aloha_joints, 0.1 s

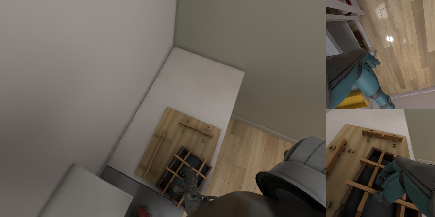R joints -43 13 -44 104 -53 -69 145, 110 -83 83, 24 33 -91, 29 -92 -25, 19, tips 15 29 124, 24 63 125, 6 63 125, -10 41 62. L joints -53 16 -68 87 -33 -92 43, -337 129 158, -62 72 -32, -32 13 94, 96, tips 15 12 123, 21 -106 124, 4 -106 125, -13 -107 122. Torso joints 681. Base. Head -35 69. Camera 206 -32 970, 30 -21 -93, -57 -82 0
[-0.932, 0.282, -1.188, 1.527, -0.577, -1.610, 0.753, 1.00, 0.015, 0.012, 0.123, 0.021, -0.106, 0.124, 0.004, -0.106, 0.125, -0.013, -0.107, 0.122, -0.750, 0.231, -0.768, 1.816, -0.924, -1.200, 2.523, 0.20, 0.015, 0.029, 0.124, 0.024, 0.063, 0.125, 0.006, 0.063, 0.125, -0.010, 0.041, 0.062, 0.681, 0.000, 0.000, 0.000, -0.607, 1.197]

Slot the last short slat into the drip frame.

[-0.932, 0.282, -1.188, 1.527, -0.577, -1.610, 0.752, 1.00, 0.015, 0.012, 0.123, 0.021, -0.106, 0.124, 0.004, -0.106, 0.125, -0.013, -0.107, 0.122, -0.758, 0.297, -0.722, 1.911, -0.897, -1.212, 2.453, 0.19, 0.015, 0.029, 0.124, 0.024, 0.063, 0.125, 0.006, 0.064, 0.125, -0.010, 0.040, 0.066, 0.681, 0.000, 0.000, 0.000, -0.605, 1.197]
